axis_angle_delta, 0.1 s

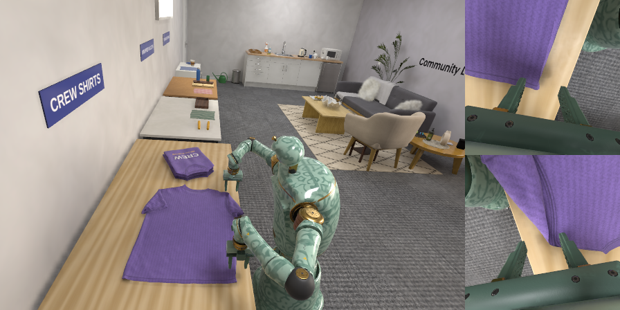R 382 -271 852, -1 1 -100, 100 0 -1, 55. L 395 280 852, -1 1 -100, -100 1 1, 56. Base. Camera 566 1047 1781, -11 -88 -46, -99 8 9

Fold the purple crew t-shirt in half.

right position: 0.1 0.2 -0.4; rotation: 0.13 0.08 -0.99 0.1
left position: 0.0 0.0 -0.5
base: 0.0 0.0 0.0
